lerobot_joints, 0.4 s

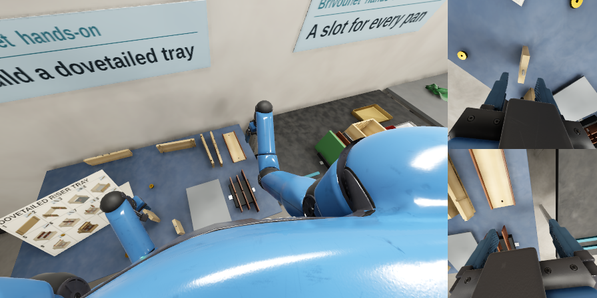R joints 17 23 91 0 -113 -17, 539 -357 235, 0 0 -100, 0 -100 0, 94. L joints 20 -12 120 0 -108 14, 337 311 166, 0 0 -100, 57 -82 0, 50. Torso joints 845. Base. Camera 97 -21 937, 51 -17 -84, -31 -95 0
{"right_j1.pos": 17.2, "right_j2.pos": 22.6, "right_j3.pos": 90.6, "right_j4.pos": 0.0, "right_j5.pos": -113.2, "right_j6.pos": -17.2, "right_grip.pos": 100, "left_j1.pos": 20.4, "left_j2.pos": -12.1, "left_j3.pos": 120.2, "left_j4.pos": 0.0, "left_j5.pos": -108.0, "left_j6.pos": 14.2, "left_grip.pos": 53, "t1.pos": 845.0, "forward.pos": 0.0, "left.pos": 0.0, "turn_left.pos": 0.0}

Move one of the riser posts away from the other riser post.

{"right_j1.pos": 17.1, "right_j2.pos": 22.6, "right_j3.pos": 90.5, "right_j4.pos": 0.0, "right_j5.pos": -113.2, "right_j6.pos": -17.1, "right_grip.pos": 100, "left_j1.pos": 20.0, "left_j2.pos": -12.6, "left_j3.pos": 111.8, "left_j4.pos": -0.1, "left_j5.pos": -99.2, "left_j6.pos": 14.6, "left_grip.pos": 53, "t1.pos": 845.0, "forward.pos": 0.0, "left.pos": 0.0, "turn_left.pos": 0.0}
